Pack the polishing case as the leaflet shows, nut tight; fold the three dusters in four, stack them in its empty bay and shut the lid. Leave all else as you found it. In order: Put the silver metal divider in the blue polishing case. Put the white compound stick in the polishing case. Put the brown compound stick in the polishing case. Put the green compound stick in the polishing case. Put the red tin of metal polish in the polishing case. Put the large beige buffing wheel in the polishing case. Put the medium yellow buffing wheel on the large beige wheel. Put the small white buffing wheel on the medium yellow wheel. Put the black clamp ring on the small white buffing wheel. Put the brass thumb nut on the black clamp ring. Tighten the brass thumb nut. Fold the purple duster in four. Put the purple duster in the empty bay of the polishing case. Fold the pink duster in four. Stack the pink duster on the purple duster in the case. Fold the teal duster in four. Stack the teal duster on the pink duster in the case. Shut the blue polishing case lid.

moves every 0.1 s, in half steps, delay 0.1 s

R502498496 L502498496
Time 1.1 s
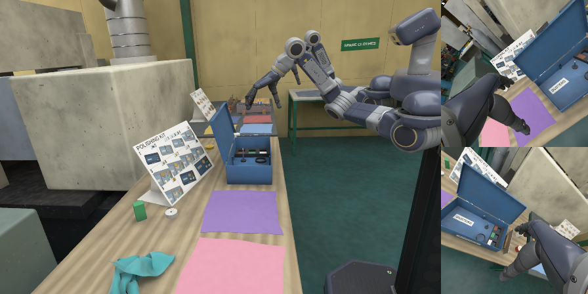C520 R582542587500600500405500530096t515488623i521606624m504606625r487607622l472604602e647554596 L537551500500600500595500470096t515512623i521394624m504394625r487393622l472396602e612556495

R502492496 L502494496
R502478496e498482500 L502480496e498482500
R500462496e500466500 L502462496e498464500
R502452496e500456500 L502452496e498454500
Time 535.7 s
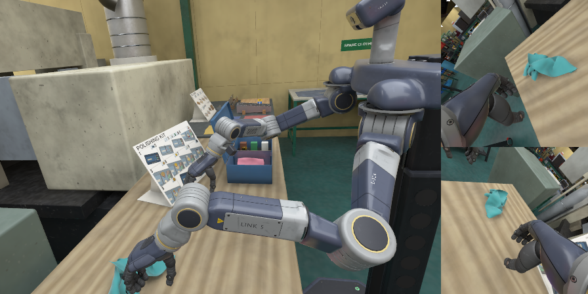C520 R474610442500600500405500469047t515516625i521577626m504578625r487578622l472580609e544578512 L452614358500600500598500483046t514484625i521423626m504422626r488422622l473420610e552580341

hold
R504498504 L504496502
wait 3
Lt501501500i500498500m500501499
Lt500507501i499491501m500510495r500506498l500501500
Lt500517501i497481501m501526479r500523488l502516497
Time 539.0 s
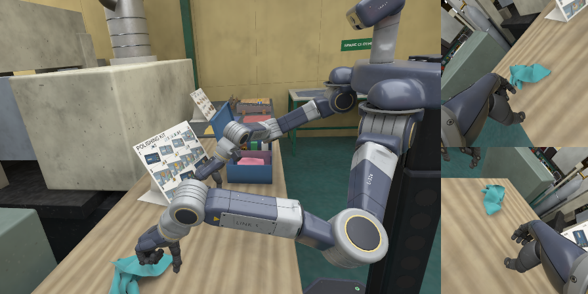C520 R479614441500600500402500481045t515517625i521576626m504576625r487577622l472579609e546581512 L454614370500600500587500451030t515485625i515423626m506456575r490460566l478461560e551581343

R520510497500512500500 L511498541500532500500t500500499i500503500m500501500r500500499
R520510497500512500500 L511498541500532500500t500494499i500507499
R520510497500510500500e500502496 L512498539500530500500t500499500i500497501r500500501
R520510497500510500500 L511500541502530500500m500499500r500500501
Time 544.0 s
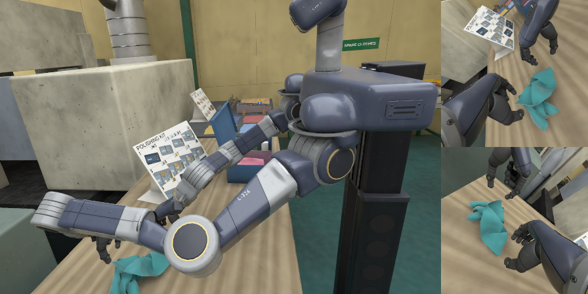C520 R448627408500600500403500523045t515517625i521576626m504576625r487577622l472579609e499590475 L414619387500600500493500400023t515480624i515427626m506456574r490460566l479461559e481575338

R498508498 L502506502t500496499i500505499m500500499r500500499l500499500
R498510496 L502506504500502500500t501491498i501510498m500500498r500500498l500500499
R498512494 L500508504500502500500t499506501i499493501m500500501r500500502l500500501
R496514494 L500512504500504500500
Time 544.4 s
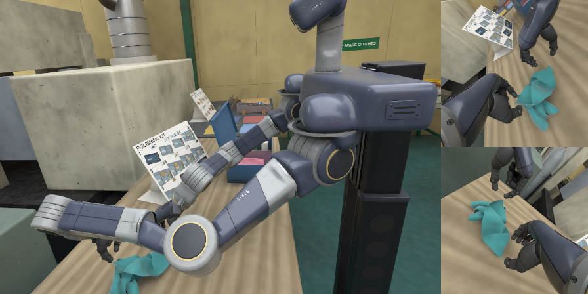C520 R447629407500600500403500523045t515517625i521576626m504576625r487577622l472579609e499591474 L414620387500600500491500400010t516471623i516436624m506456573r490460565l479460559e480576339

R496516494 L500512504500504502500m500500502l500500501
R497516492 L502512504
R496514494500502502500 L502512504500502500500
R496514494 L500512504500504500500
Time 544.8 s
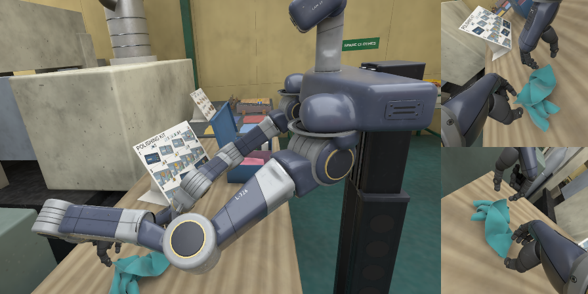C520 R446632405500600500403500523045t515517625i521576626m504576625r487577622l472579609e500591472 L413623388500600500489500401018t515476624i515430625m506456574r490460566l478461559e480576341

R496516494 L500512504
R496514494 L502512504
R496514494 L504512502500502500500
R498516496 L504512502
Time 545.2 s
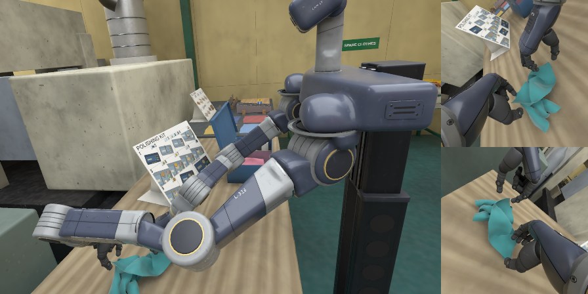C520 R444636403499600501403499524045t515517625i521576626m504576625r487577622l472579609e500592470 L413626388500600500487500401019t515477624i515430625m506456574r490460566l478461559e479577343

R498516498 L502512502
R500516498 L502514502
R502518500 L504514502
R504518502 L504512502
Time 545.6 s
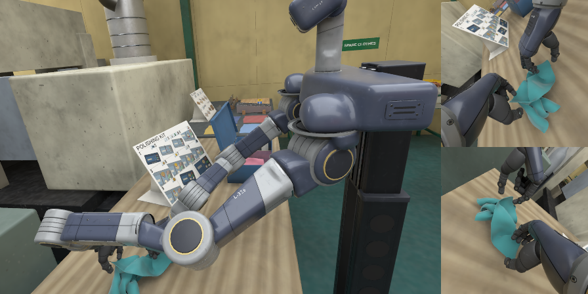C520 R444640402499600500403499524045t515517625i521576626m504576625r487577622l472579609e501593469 L412630388500600500486500401019t515477624i515430625m506456574r490460566l478461559e479577344

R502516502 L502508500
R502514502 L502508502
R502510502 L504508502
R502508502 L504506502
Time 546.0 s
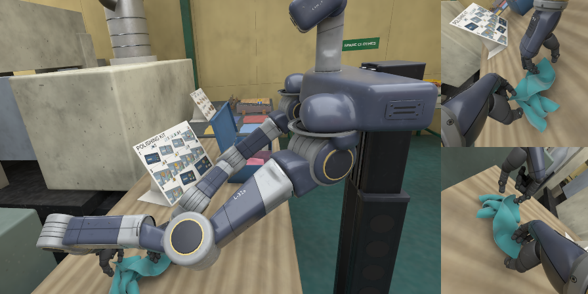C520 R444644402499600500403499524045t515517625i521576626m504576625r487577622l472579609e502594469 L412632388500600500486500401019t515477624i515430625m506456574r490460566l478461559e479578345

R502510502m500501500
hold
Ri500501500 L502500502
Rm500502501
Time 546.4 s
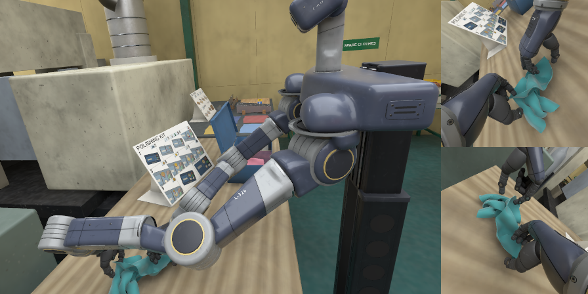C520 R443644402498600500403498523044t515517625i521575625m504575625r487577622l472579609e502594468 L413633388500600500486500401019t515477624i515430625m506456574r490460566l478461559e479579345

Ri500502500
Ri500502500r500499499
Rm500502501
Ri500502500
hold
hold
Rr500500501
Rm500503501
Ri501502501
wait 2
Rr500501500
hold
Rt500506499i500496500m500496500r500495500l500495500 Lt500495500i500503500
Ri500495500m500495500r500495500
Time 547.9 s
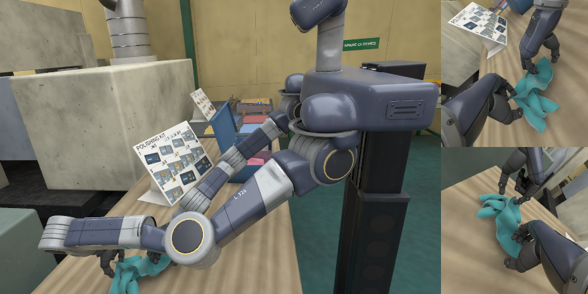C520 R443644402498600500403498523045t515517625i521576625m504576625r488577622l472579609e502594468 L413634388500600500486500401019t515477624i515430625m506456574r490460566l478461559e479579346

Rt500506500i500495500m500495500r500495500l500495500
Rt500504500i500495500m500495500r500495500l500495500 Lt500496500i500503500
Rt500503500i500495500m500495500r500495500l500495500 L504498500
Rt500504500i500494500m500495500r500495500l501495500 Lt500497500i500503500
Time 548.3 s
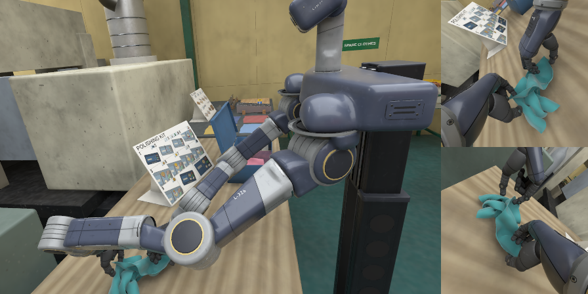C520 R443644402498600500403498524034t515523624i521573626m504571625r488572622l472573609e502594468 L412634388500600500486500401012t515471624i515432625m506456574r490460566l478461559e479579346

Rt500504500i500494500m500495500r500495500l501495500 Lt500497500i500503500
Rt500504500i500494500m500495500r500495500l500495500 Lt500497500i500503500
Rt500504500i500493500m500495500r500495500l500495500 Lt500497500i500503500
Rt499504500i500493500m500495500r500495500l500495500 Lt500497500i500503500
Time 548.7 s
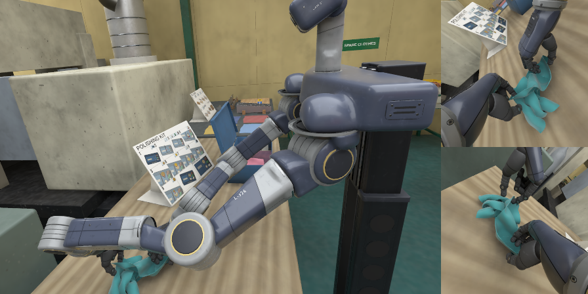C520 R443644402498600500403498524025t516527624i521569626m504565625r488565622l473567609e502594469 L413634388500600500486500401007t515468624i516436625m506456574r490460566l478461559e479579345

Rt499504500i500493499m500495500r500495500l500494500 Lt500497500i500503500
Rt500504500i500492499m500495500r500495500l500495500 Lt500497500i500504500
Rt500504500i500493499m500495500r500495500l500495500 Lt500497500i500504500
Rt500505500m500495500r500495500l500494500 Lt500497500i500504500
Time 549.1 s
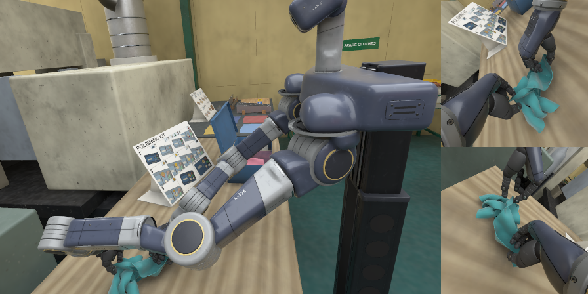C520 R443644402498600500403498524014t515532624i521562625m504559625r488559622l472560609e502594469 L413634388500600500486500401002t515464624i516439625m506456574r490460566l478461559e479579345

Rt500505500i500495500m500495500r500495500l500494500 Lt500496500i501504500
Rt500505500i500495500m500495500r500495500l500494500 Li501504500
Rt500505500m500495500r500495500l501494500 Lt500496500i501504500
Rt500506500i500501500m500495500r500494500 Lt500496500i500504500
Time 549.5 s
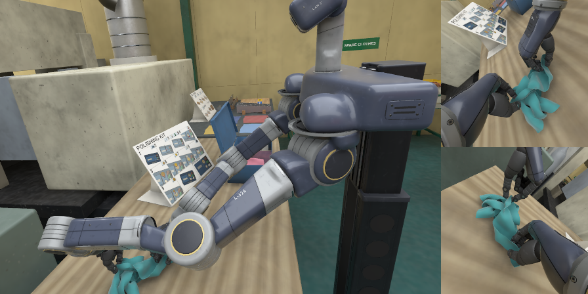C520 R443644402498600500403498524003t515537625i521557626m504552625r488553622l472553609e502594469 L413634388500600500486500401000t515460624i517444625m506456574r490460566l478461559e479579345

Rt500506500m500495500 Lt500495500i500505500
Rt500508499 Lt499494500i500506499
Rt500509497i500495499m500497498 Li501507498
Rt501515494i500491498m500495497 Lt500494498i501506498
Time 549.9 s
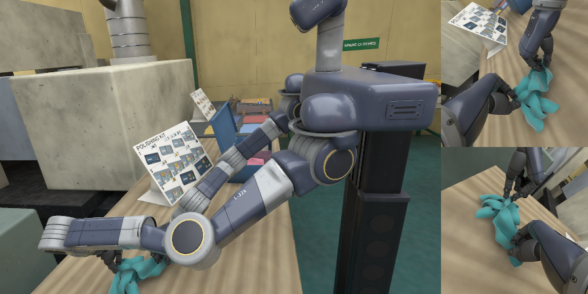C520 R443644402498600500403498524000t515538626i521557626m504550627r488548622l473549610e502594469 L413634388500600500486500401000t515460626i516445626m506456574r490460566l478461559e479579345

Rt502521491i499488496m500493496 Lt501488496i502514495m500500498r500500498l501500499
Lt502481493i504521492m500500497r500500497l501500497
Ri499489496 Lt502478492i504523491
Lm500500497r500500497
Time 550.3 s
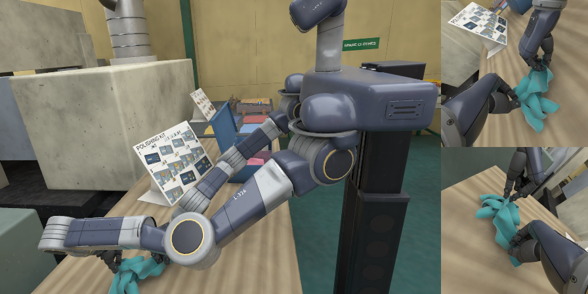C520 R443644402498600500403498524000t516540625i521556626m503550626r488547622l473549609e502594468 L413634388500600500486500401000t515459626i516446626m506456573r490460565l479461558e479579345

Rm502494497 Lm500500497r500500497l501500498
Lm500500497l501500498
Lm500500497r500500497l500500498
Lm500500497r500500497l500500498
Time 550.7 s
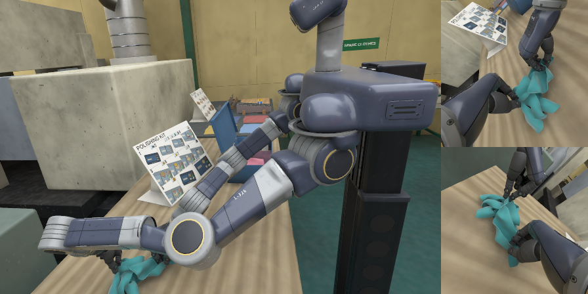C520 R443644402498600500403498524000t516541625i521556626m504549626r488547622l473549609e502594469 L413634388500600500486500401000t515460626i517448626m506456569r490460561l479461555e479579345

Lm500500497l500500498
Lm500500497r500499497l500499498
Lm500500497l500499498
Lm500499498
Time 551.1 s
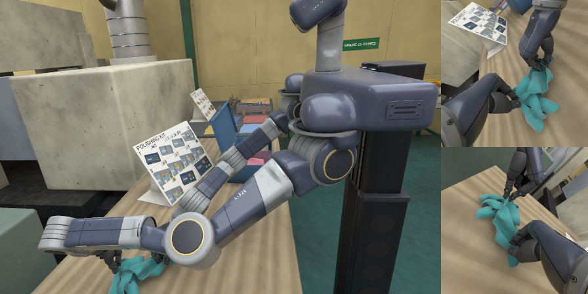C520 R443644402498600500403498524000t516541625i521556626m504549626r488547622l473549609e502594469 L413634388500600500486500401000t515460626i517448626m506456565r490460558l479460553e479579345

Lm500499498r500499499l500499499
hold
Lr499498499l500499499
hold
hold
hold
Lr500499500
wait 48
R506498502e496494504 L504490502500498500500
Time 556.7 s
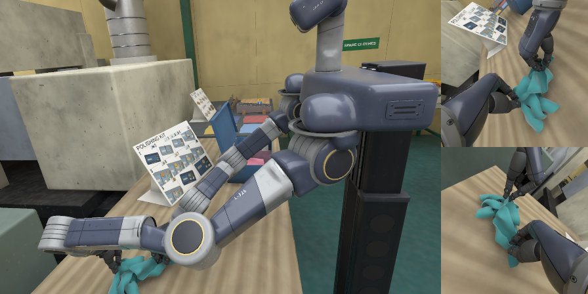C520 R443644402498600500403498524000t517541624i521556626m504549626r488547622l473549609e502594469 L413634388500600500486500401000t515460626i517448626m506455563r490457556l478458551e479579345

R508488503500498496500 L504482502500494500500
R506480504 L504478500500494500500
R504472506500498500500 L506476500500494500500
R506472506500496500500 L508476503498494500500
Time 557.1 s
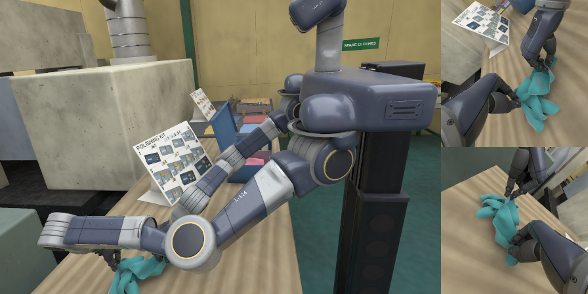C520 R444642402500600500403500523000t517541624i521556626m504549626r488547622l473549609e501593469 L413631388500600501489501401000t515460626i517448626m506455563r490457556l478458551e480579343

R506472506500496498500 L508476503498494500500
R506472506 L508476501500494500500
R505470508500498500500 L508476501500494500500e505494486
R505470508500496500500 L508476503500494500500e503492486
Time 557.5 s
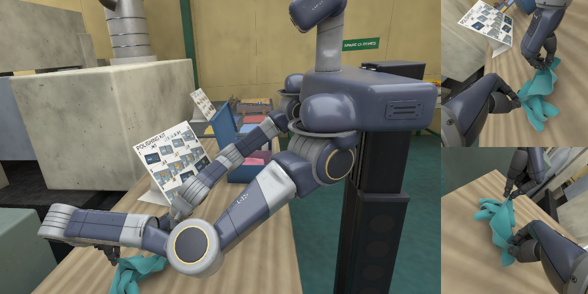C520 R444636404501600500402500521000t517541624i521556626m504549626r488547622l473549609e500592471 L414626388500600500494500400000t515460626i517448626m506455563r490457556l478458551e481579340

R505470508 L508474503500494500500
R505470510500498498500 L510474503500494500500
R507468510500496498500 L510474501500492500500
R507468510500494500500e493488516 L510472501502488500500
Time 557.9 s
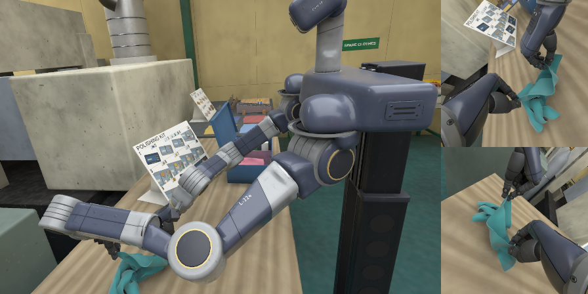C520 R445630405501600500402501518000t517541624i521556626m504549626r488547622l473549609e499591473 L415621389500600500499500400000t515460626i517448626m506455563r490457556l478458551e482578337

R507466510500494502500e495488518 L512472503502484502500
R509464515500494504500e497490520 L516472503502482502500
R511464517500494504500 L518472503504482500500
R511464519500494502500 L520470503504482500500
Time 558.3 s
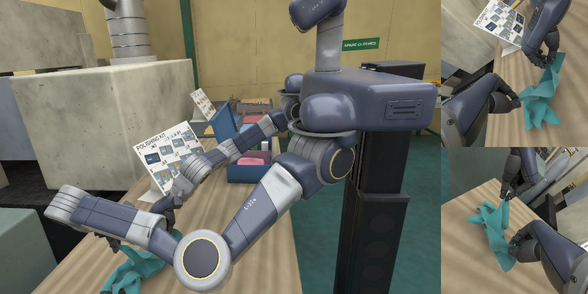C520 R446622407500600500401500514000t517541624i521556626m504549626r488547622l473549609e498589477 L417615389499600501510501400000t515460626i517448626m506455563r490457556l478458551e486579333

R513460519500492502500 L522468501502482500500
R513460521500492502500 L524468502502482500500
R513460523500494502500 L526468504504482500500
R513460523500494502500 L526468504504482502500
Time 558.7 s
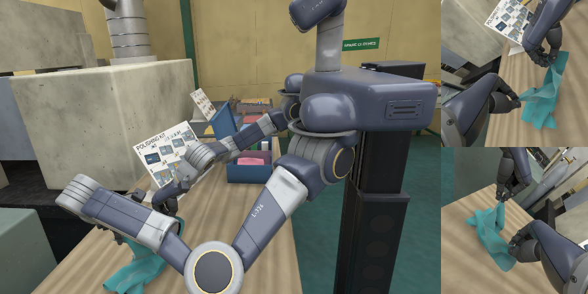C520 R449614411498600500400498508000t517541624i521556626m504549626r488547622l473549609e498587481 L421608389499600503523504403000t515460626i517448626m506455563r490457556l478458551e490581328

R513460523500492504500 L526466502502482502500
R515460523502492504500e496486524 L526466502502482500500e515498481
R514460525500494502500e496484524 L528468504502482500500e513496481
R514460525500494502500e499486522 L528468504502482500500
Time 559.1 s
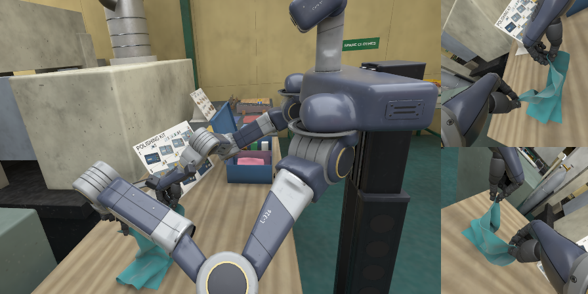C520 R451605416495600500400495503000t517541624i521556626m504549626r488547622l473549609e498585486 L426601389497600505537506407000t515460626i517448626m506455563r490457556l478458551e494583324

R515462523500494502500 L528468504504482500500
R513464523500494502500 L528470504504482500500
R513466521500494502500 L526470504502482500500
R513466521500494504500 L524470506502484500500
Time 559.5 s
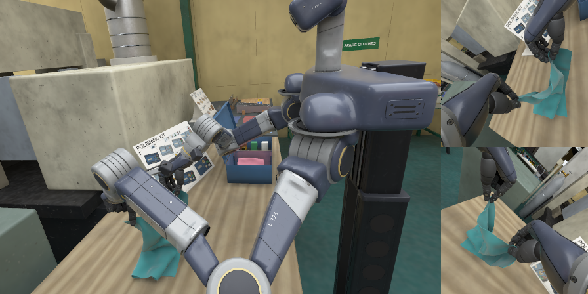C520 R453597421493600500400493499000t517541624i521556626m504549626r488547622l473549609e497583491 L432595390496600507549508413000t514460626i517448626m506455563r490457556l478458551e498583320

R513466521500494504500 L524470504502484502500
R513468521502494502500 L526472504502484502500
R513468521500496502500 L526472506502484502500
R513468519500496502500 L524470506502484502500
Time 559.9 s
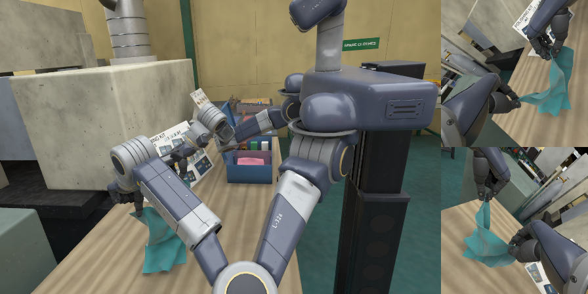C520 R456590425491600500401491494000t517541624i521556626m504549626r488547622l473549609e498581494 L437588390494599508560510420000t514460626i517448626m506455563r490457556l478458551e499582318

R513470521500496502500e499486518 L524470506502484502500
R513470519500496502500 L526472506502484502500
R513470519500496504500 L526472506500484502500e497482492
R513470521500494504500 L526472506502484502500e497480492
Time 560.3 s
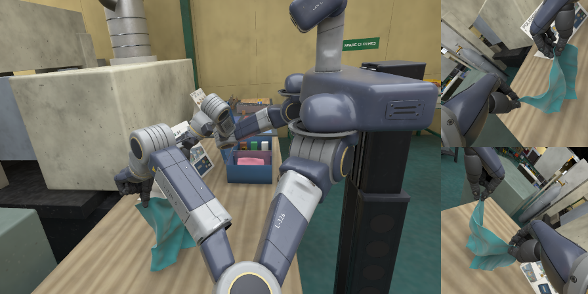C520 R458584429489599499401489491000t517541624i521556626m504549626r488547622l473549609e497578497 L442582391491599509569513429000t514460626i517448626m506455563r490457556l478458551e500581317

R513470521500494502500 L526472508502484502500
R513470519500496502500 L526472508502484502500
R513472519500496502500e502476524 L526472508502486502500
R513472519500496504500e504466536 L526474506502486502500
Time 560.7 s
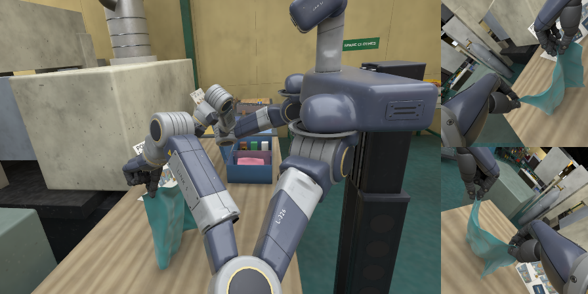C520 R460577433487599498402487487000t517541624i521556626m504549626r488547622l473549609e498576500 L447576392488599509577515438000t514460626i517448626m506455563r490457556l478458551e499577315

R513472521500496504500e506462538 L526474508502484502500
R513474519498496502500e508462537 L528474508502484500500
R513476517498496502500e510464535 L526474508502486500500
R509486511500496502500e509478523 L516484505500490502500
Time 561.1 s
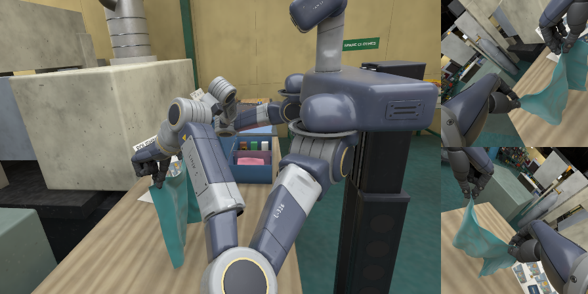C520 R462571437485599497402485484000t517541624i521556626m504549626r488547622l473549609e499568508 L452571394486599509583517448000t514460626i517448626m506455563r490457556l478458551e497572315

hold
hold
hold
R502498502
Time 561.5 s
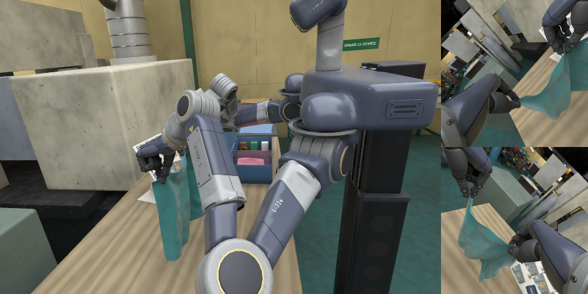C520 R463570439484599497403484483000t517541624i521556626m504549626r488547622l473549609e500565511 L453569394484598508586518451000t514460626i517448626m506455563r490457556l478458551e496570315

hold
hold
hold
hold
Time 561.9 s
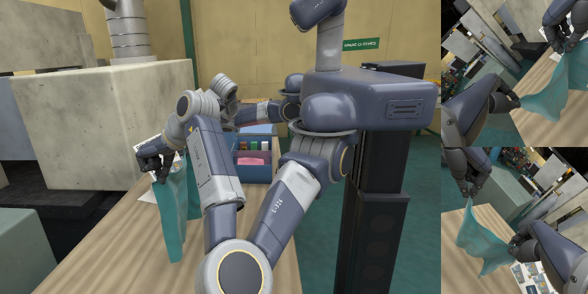C520 R463570439484599497403484483000t517541624i521556626m504549626r488547622l473549609e500565511 L453569394485598508586518451000t514460626i517448626m506455563r490457556l478458551e496570315

hold
hold
R502500498
hold
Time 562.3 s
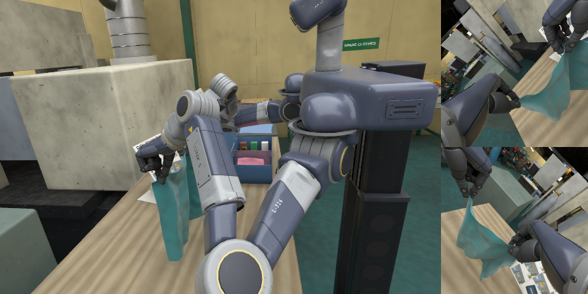C520 R463570439484599497403484483000t517541624i521556626m504549626r488547622l473549609e500565511 L453569394485598508586518451000t514460626i517448626m506455563r490457556l478458551e496570315

hold
hold
hold
hold
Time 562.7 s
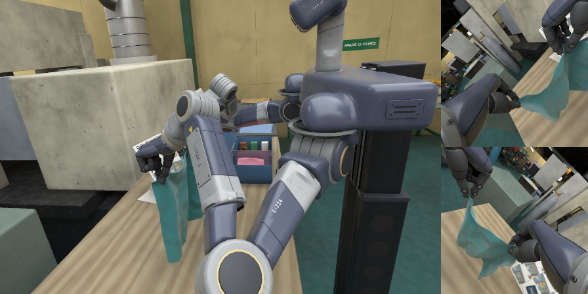C520 R463570438484599497403484483000t517541624i521556626m504549626r488547622l473549609e500565511 L453569394485598508586518451000t514460626i517448626m506455563r490457556l478458551e496570315

hold
hold
hold
hold
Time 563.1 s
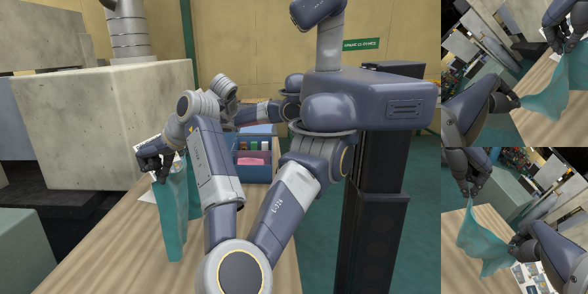C520 R463570438484599497403484483000t517541624i521556626m504549626r488547622l473549609e500565511 L453569394485598508586518451000t514460626i517448626m506455563r490457556l478458551e496570315

hold
hold
hold
hold
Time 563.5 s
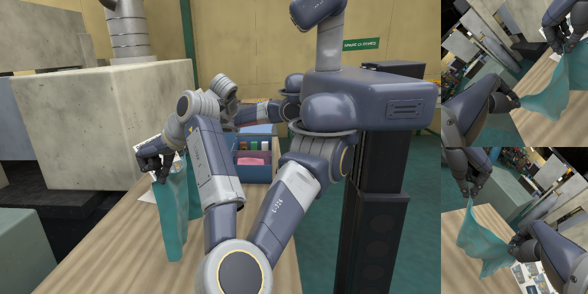C520 R463570438484599497403484483000t517541624i521556626m504549626r488547622l473549609e500565511 L453569394485598508586518451000t514460626i517448626m506455563r490457556l478458551e496570315

hold
hold
hold
hold
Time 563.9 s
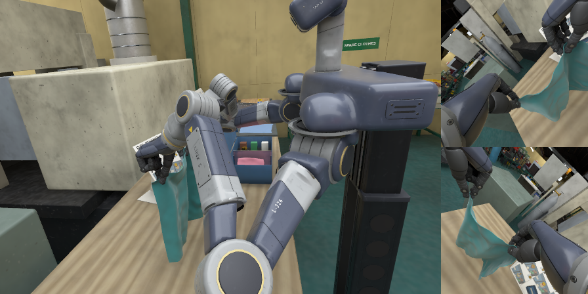C520 R463570438484599497403484483000t517541624i521556626m504549626r488547622l473549609e500565511 L453569394485598508586518451000t514460626i517448626m506455563r490457556l478458551e496570315

hold
hold
hold
hold
hold
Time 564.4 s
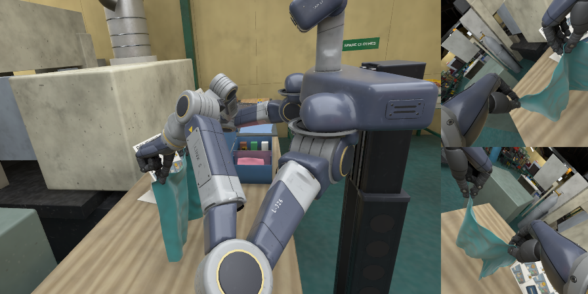C520 R463570438484599497403484483000t517541624i521556626m504549626r488547622l473549609e500565511 L453569394485598508586518451000t514460626i517448626m506455563r490457556l478458551e496570315

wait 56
B496497500
B485491500
B472483500
B462476499
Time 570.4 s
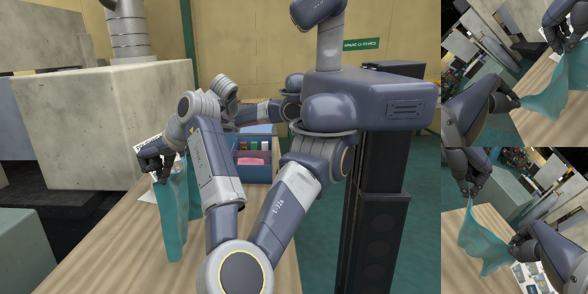C520 R464570439485599497403484483000t517541624i521556626m504549626r488547622l473549609e503565512 L455570395485599509586517451000t514460626i517448626m506455563r490457556l478458551e498570316

B456472499
B456472499
B463476499
B474484500
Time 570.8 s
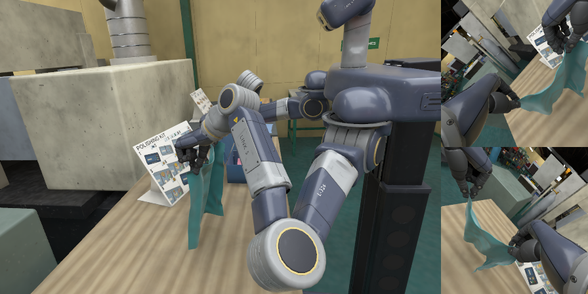C520 R487569449483599497403483483000t517541624i521556626m504549626r488547622l473549609e522565520 L477568404484598508585518451000t514460626i517448626m506455563r490457556l478458551e518570325

B488493500
hold
hold
hold
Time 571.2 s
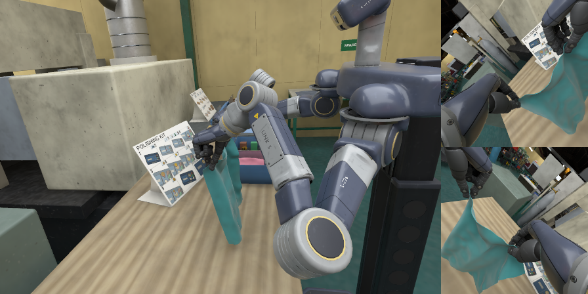C520 R494570452484599497403483483000t517541624i521556626m504549626r488547622l473549609e530565524 L484569407484598508585518451000t514460626i517448626m506455563r490457556l478458551e525570328

hold
hold
hold
hold
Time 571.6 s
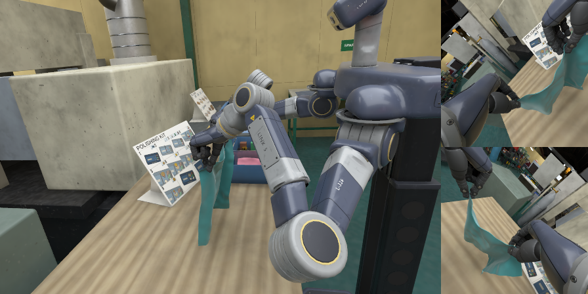C520 R493570451484599497403484483000t517541624i521556626m504549626r488547622l473549609e530565523 L483569407485598509585518451000t514460626i517448626m506455563r490457556l478458551e525570328

hold
hold
R504498500 L504498500
hold
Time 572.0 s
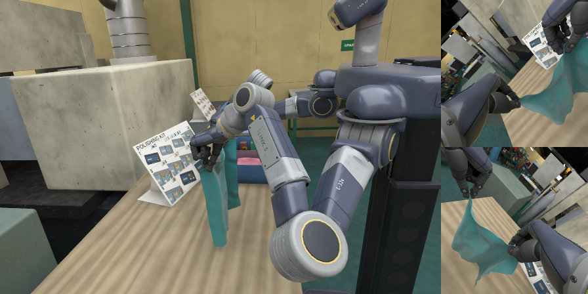C520 R492570451484599497403484483000t517541624i521556626m504549626r488547622l473549609e530565523 L483569407485598509585518451000t514460626i517448626m506455563r490457556l478458551e525570328

hold
hold
hold
hold
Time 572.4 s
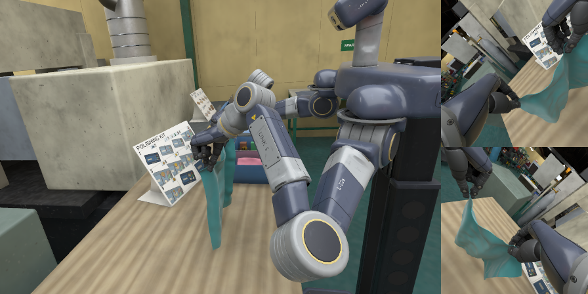C520 R493570451484599497403484483000t517541624i521556626m504549626r488547622l473549609e530565523 L483569407485598509585518451000t514460626i517448626m506455563r490457556l478458551e525570328

hold
hold
hold
hold
